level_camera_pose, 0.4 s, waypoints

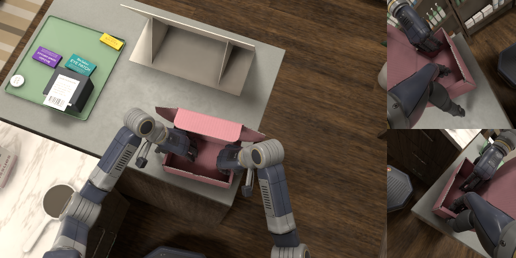R 125 1166 278, 21 98 -6, -93 21 31, 4, tips 17 37 124, 23 55 124, 4 57 123, -12 58 120, -27 59 108. L -54 1187 338, -9 100 3, -98 -9 19, 96, tips 15 12 123, 21 -106 124, 5 -106 126, -12 -106 122, -28 -105 102. Base. Camera 2096, 0 94 34, 100 0 0
R531791319521598494407521531004t500500500i500500500m500500500r500500500l500500500 L486797335491600503402491519096t500500500i500500500m500500500r500500500l500500500 B500500500

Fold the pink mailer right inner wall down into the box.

R531792330520598492411522539001t504533483i497485493m500494497r500499500 L487798349486599504405486528096m502507501
